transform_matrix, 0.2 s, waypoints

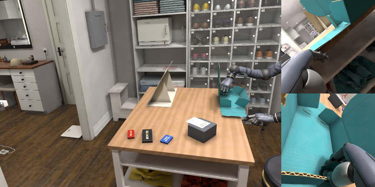R 599 -106 858, 16 7 -98, 39 91 13, 0, tips 13 40 123, 20 52 126, 5 52 123, -13 53 121, -26 54 109. L 444 249 786, 46 -11 -88, -86 20 -47, 96, tips 15 12 123, 24 -106 124, 6 -106 125, -10 -40 66, -21 -39 60. Base. Camera 726 1599 1523, 31 -88 -36, -95 -30 -7
right matrix: -0.908 0.388 0.159 0.599 0.403 0.912 0.072 -0.106 -0.117 0.130 -0.985 0.858; gripper: 0.000; thumb: 0.013 0.040 0.123; index: 0.020 0.052 0.126; middle: 0.005 0.052 0.123; ring: -0.013 0.053 0.121; little: -0.026 0.054 0.109
left matrix: -0.223 -0.859 0.461 0.444 -0.975 0.197 -0.105 0.249 -0.001 -0.473 -0.881 0.786; gripper: 0.096; thumb: 0.015 0.012 0.123; index: 0.024 -0.106 0.124; middle: 0.006 -0.106 0.125; ring: -0.010 -0.040 0.066; little: -0.021 -0.039 0.060
base: 0.000 0.000 0.000

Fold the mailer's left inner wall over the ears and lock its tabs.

right matrix: -0.909 0.399 0.123 0.599 0.409 0.909 0.077 -0.108 -0.081 0.120 -0.989 0.834; thumb: 0.019 0.066 0.111; index: 0.020 0.036 0.118; middle: 0.005 0.046 0.121; ring: -0.012 0.051 0.120; little: -0.028 0.051 0.108
left matrix: -0.226 -0.863 0.451 0.448 -0.974 0.201 -0.104 0.248 -0.001 -0.463 -0.886 0.783; thumb: 0.015 0.013 0.123; middle: 0.006 -0.107 0.125; ring: -0.010 -0.040 0.065
